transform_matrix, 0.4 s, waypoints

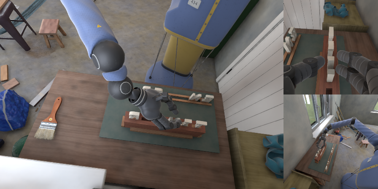R 763 92 181, -24 77 -60, 95 31 3, 21, tips 0 -23 176, 15 21 178, -15 21 178. Base. Camera 1011 18 736, -44 -14 -89, -45 89 8
matrix: -0.207 0.950 -0.235 0.763 0.559 0.312 0.768 0.092 0.803 0.027 -0.596 0.181; gripper: 0.021; thumb: 0.000 -0.023 0.176; index: 0.015 0.021 0.178; middle: -0.015 0.021 0.178
base: 0.000 0.000 0.000

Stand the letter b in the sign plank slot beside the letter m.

matrix: -0.205 0.947 -0.247 0.720 0.560 0.321 0.764 0.025 0.803 0.018 -0.596 0.186; gripper: 0.022; thumb: 0.000 -0.022 0.176
